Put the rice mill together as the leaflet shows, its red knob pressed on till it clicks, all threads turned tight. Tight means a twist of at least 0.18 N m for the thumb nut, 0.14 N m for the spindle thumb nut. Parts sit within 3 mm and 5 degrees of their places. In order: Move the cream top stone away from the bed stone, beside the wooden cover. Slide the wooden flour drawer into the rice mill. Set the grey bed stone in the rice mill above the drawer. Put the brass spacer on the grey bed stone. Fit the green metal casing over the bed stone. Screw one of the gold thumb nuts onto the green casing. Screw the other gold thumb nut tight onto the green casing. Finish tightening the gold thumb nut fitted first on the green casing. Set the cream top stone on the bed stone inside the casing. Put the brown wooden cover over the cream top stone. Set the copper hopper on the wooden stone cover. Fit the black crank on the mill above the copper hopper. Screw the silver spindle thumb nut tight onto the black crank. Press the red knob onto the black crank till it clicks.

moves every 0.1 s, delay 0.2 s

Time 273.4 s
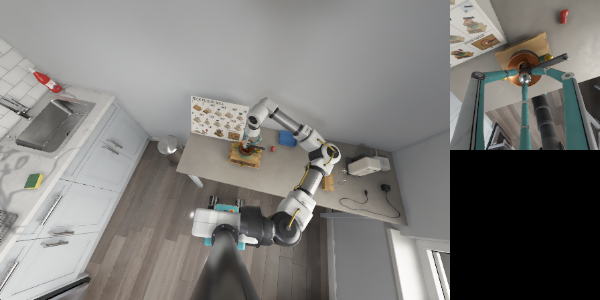C566 R535715360500600500550500413037t500475699i521512699m479512699e609659316

R499498499500433500500
R499499499500441500500t500504500i495497500m504498500
R499499499500452500500t500510500i491495500m509495500
R499499498500467500500t500502500i496498499m504498499
Rt500509498i488493496m513493496
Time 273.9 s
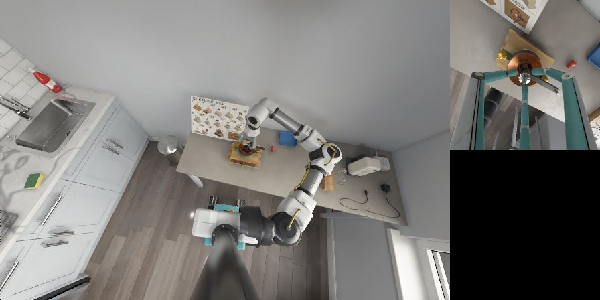C566 R535715360500600500599500487035t500476699i520512699m479512699e609658315

Rt500517494i479487491m522488491
R499499499500499500500t500521493i474485489m526485489
R498499499500506500500
R499498499500516500500t500519493
R499498499500530500500
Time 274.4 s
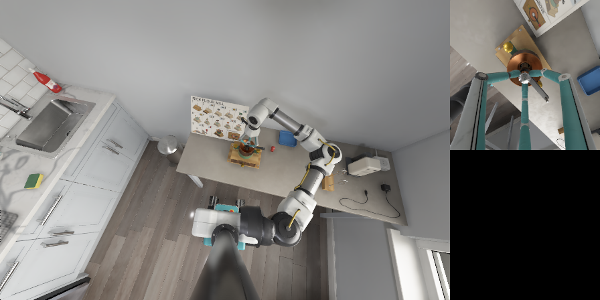C566 R535715360500600500599500515021t500482698i514509699m486508698e610658315

R499498499500544500500
R499498499500555500500
R499498499500562500500
R499498499500566500500
R499498499500568500500
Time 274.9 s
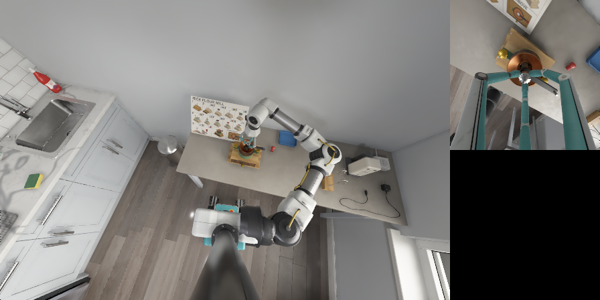C566 R535715360500600500595500468021t500482698i514508699m486509698e610658315

R499498499500569499500e500499500
R499498499500569499500
R499498500500568499500
R499498500500566500500
R499498500500558500500
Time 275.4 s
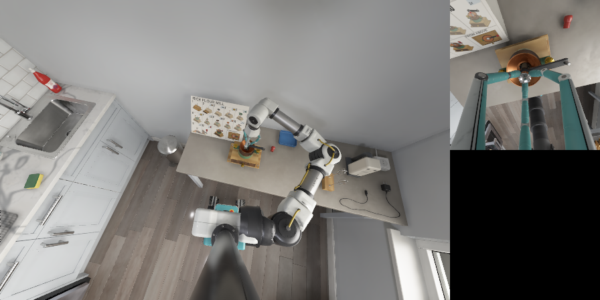C566 R535715360500600500543500410021t500483698i514509699m486509698e609658315

R499498499500547500500t500518494i473487488m523484489
R499498499500533500500i472489488m522481489
R499498499500520500500t500517494i471491488m520478489
Ri471492488m519476489
hold
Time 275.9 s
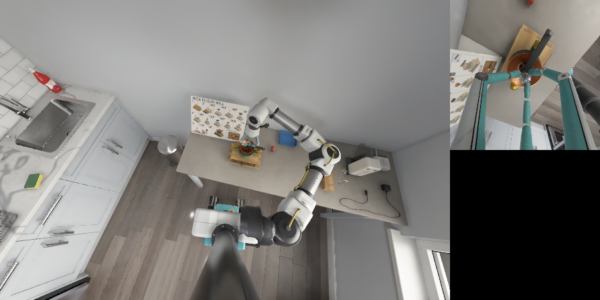C566 R535715360500600500472500404021t500483698i516506698m489513698e609659315

Ri470494488m518474489
hold
Ri469495488m517473488
Rt500509497i485497495m510488495
Rt500501500i500499500m501500500
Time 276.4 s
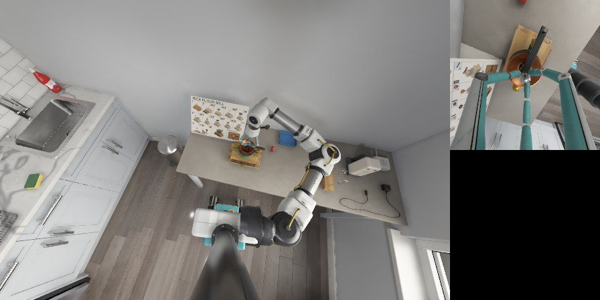C565 R535715360500600500465500407021t500483698i515506698m488513698e610659315

Rt500499500i501500500m500501500
Rt500498500i501500500m499500500
Rt500498500i501501500m499500500
Rt500497500i502501500m498500500
Rt500498500m497500500
Rt500499500
Rt500499500i502502500m497500500
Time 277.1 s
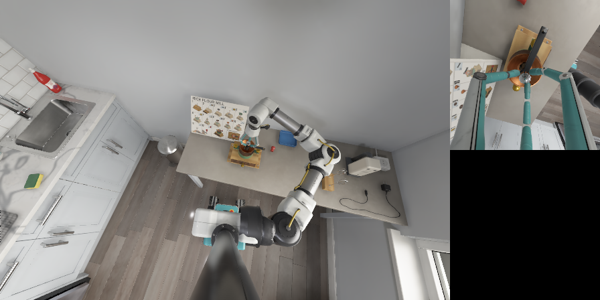C565 R535715360500600500464500407029t500479698i519508699m485515699e609659315

Rt500498501i502503500m496499500
R499493499t500497501i502503500m496498500
R500482499i501503500
R510474502t500493500i505504500m494501500e505484496
R527472506500501500500t500490500i508506500m491504500e515475487
R546480511500502500500e525477477
